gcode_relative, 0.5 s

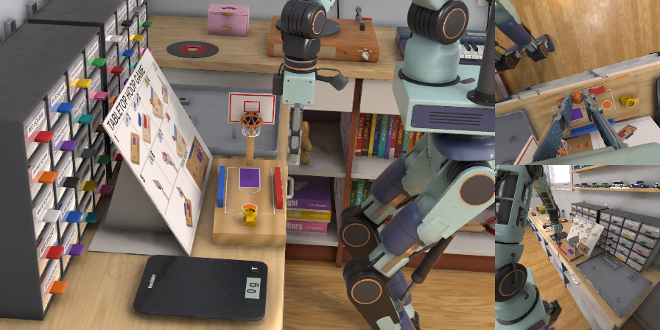R 357 375 124, 0 -1 -100, 0 100 -1, 25. Base. Camera 394 1775 795, 4 -89 -45, -100 -6 4

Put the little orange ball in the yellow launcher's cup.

G91 G1 X62.8 Y110.5 Z-4.9 A0.0 B0.0 C0.0 S19.3
